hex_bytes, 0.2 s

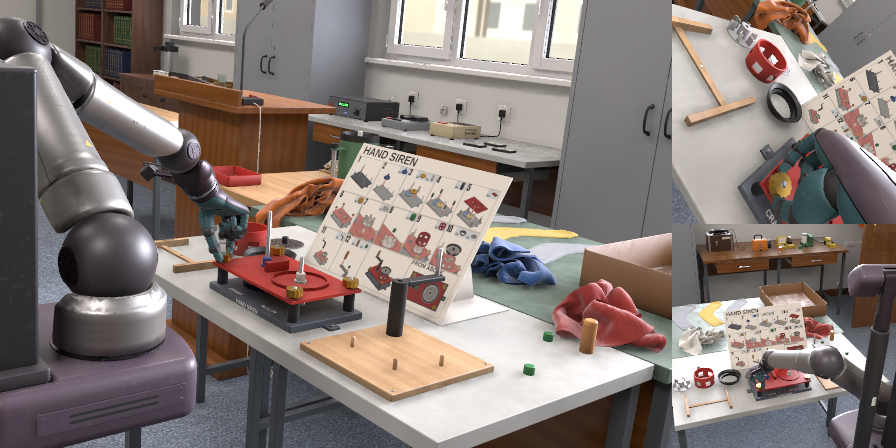R -183 429 1494, 15 99 -8, 50 -1 86, 14, tips 8 28 124, 17 69 125, 7 45 63, -10 43 56, -22 42 51. Base. Camera 489, 2 23 97, 100 -8 0

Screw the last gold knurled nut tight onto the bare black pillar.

7FB7FB7F5800800800A3283074880C7EC8A180D8007EC84D8027E98348077E5818800800800
